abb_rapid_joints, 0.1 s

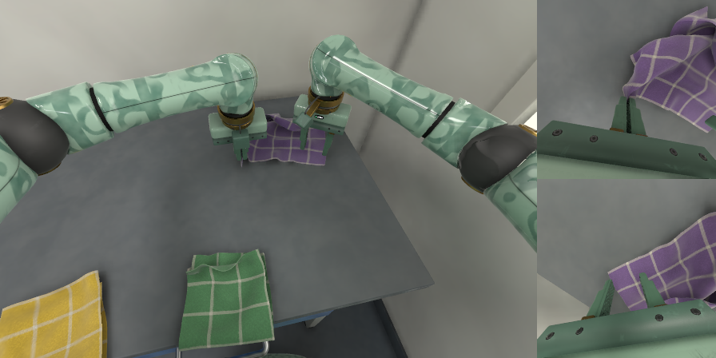R joints 81 17 -70 69 109 -119 -71, 586 -113 905, 0 0 -100, 37 93 0, 45. L joints 89 16 -87 80 105 -105 109, 562 64 904, 14 3 -99, 21 -98 0, 3. Torso joints 296. Base. Head 0 52. Camera 158 0 1324, 61 0 -79, 0 -100 0
T_ROB_R: MoveAbsJ [80.8,17.0,-69.7,68.8,108.9,-119.3,-70.5], vmax, fine, tool0;
T_ROB_R: g_MoveTo 44.7;
T_ROB_L: MoveAbsJ [88.7,16.4,-86.7,80.1,105.4,-105.1,108.8], vmax, fine, tool0;
T_ROB_L: g_MoveTo 3.1;
Set_torso [296.0];
Set_base [0.0,0.0,0.0];
Set_head [-0.1,52.0];

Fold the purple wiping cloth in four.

T_ROB_R: MoveAbsJ [79.3,17.6,-68.8,70.3,107.9,-119.6,-79.5], vmax, fine, tool0;
T_ROB_L: g_MoveTo 5.9;
Set_base [0.1,0.0,0.0];
Set_head [0.0,52.0];
